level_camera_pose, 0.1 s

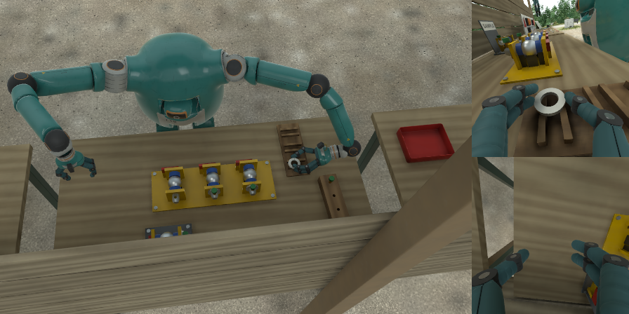R -533 1354 681, -1 100 0, 95 0 30, 66, tips 0 -42 146, 12 41 147, -12 41 147. L 284 1523 835, -94 31 -11, -6 18 98, 42, tips 0 30 145, 12 -26 146, -12 -31 147. Base. Camera 1558, 2 87 49, 100 -2 0
R367838420499600500595500530066t500500500i500500500m500500500 L571881459406531489494518598042t500500500i500500500m500500500 B500500500

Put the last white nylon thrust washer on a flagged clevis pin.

Ri500501500m500501500 L571877459406531489494518598027t500496499i500501500m500507499
